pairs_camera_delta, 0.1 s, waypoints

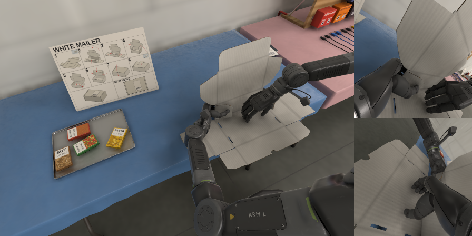R 342 -6 852, 2 55 83, -94 29 -17, 62, tips 15 9 124, 21 89 125, 4 84 125, -12 85 122, -28 87 109. L 205 -44 843, 92 -16 37, 36 71 -60, 19, tips 14 -27 124, 21 -62 124, 4 -60 124, -12 -57 121, -28 -104 102. Base. Camera 1454, -6 -63 -77

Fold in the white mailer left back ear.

R: position x=+3 y=+4 z=+6 rotation rx=-0.1 ry=+0.3 rz=-0.2 grip=-4 thumb thumb_x=+0 thumb_y=+2 thumb_z=+0 index index_x=+0 index_y=-3 index_z=+0 middle middle_x=+0 middle_y=+0 middle_z=+0 ring ring_x=+0 ring_y=+0 ring_z=+0 little little_x=+0 little_y=+0 little_z=+0 | L: position x=+0 y=+3 z=-2 rotation rx=+0.0 ry=-0.1 rz=+0.7 grip=+1 thumb thumb_x=+1 thumb_y=+0 thumb_z=+0 index index_x=+0 index_y=-1 index_z=+0 middle middle_x=+0 middle_y=+0 middle_z=+0 ring ring_x=+0 ring_y=+0 ring_z=+0 little little_x=+0 little_y=+1 little_z=+1 | base forward=+0 left=+0 turn_left=+0.0
